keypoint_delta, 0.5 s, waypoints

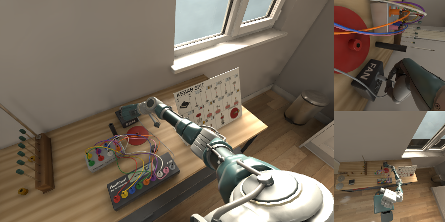R -228 655 555, -46 59 66, -82 1 -58, 0, tips 17 37 107, 19 52 108, 7 45 63, -10 41 57, -22 41 52. Base. Camera 741, 0 75 66, 100 0 0

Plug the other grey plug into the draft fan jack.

R500500500501502499501502499t500499500i500501500m500499500r501500501l500500500
